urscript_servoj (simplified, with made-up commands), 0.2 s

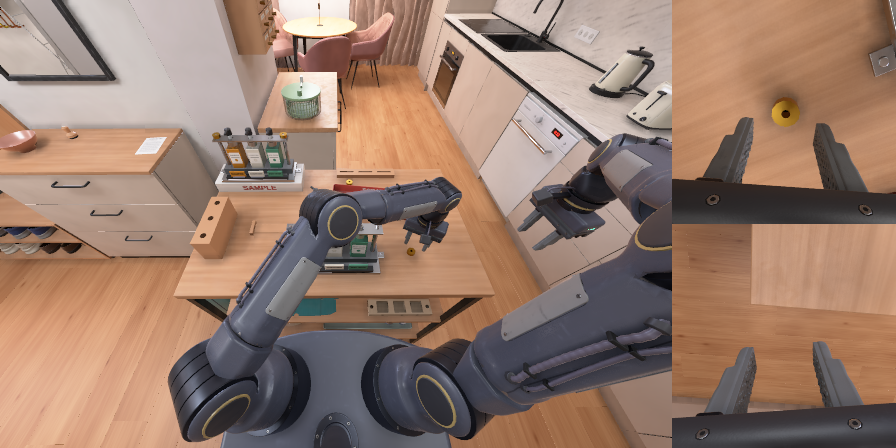R joints -22 11 -64 90 -6 73 -139, 353 -480 231, 0 1 -100, 99 17 0, 45. L joints -43 79 19 46 -32 75 35, 437 -262 65, 0 0 -100, 48 88 0, 48. Torso joints 578. Base. Head 0 53. Camera 47 -3 684, 61 0 -80, 0 -100 0
right: servoj([-0.3887, 0.1897, -1.1103, 1.5649, -0.0978, 1.2676, -2.4197])
right: rq_move(151)
left: servoj([-0.7578, 1.3744, 0.3238, 0.8073, -0.5611, 1.3099, 0.6086])
left: rq_move(145)
set_torso([0.578])
set_base([0.000, 0.000, 0.0000])
set_head([-0.0005, 0.9188])

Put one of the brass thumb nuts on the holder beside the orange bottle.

right: servoj([-0.3869, 0.1911, -1.1100, 1.5638, -0.0963, 1.2680, -2.4211])
left: servoj([-0.7539, 1.3854, 0.3207, 0.8140, -0.5635, 1.2914, 0.6087])
set_head([0.0017, 0.9180])
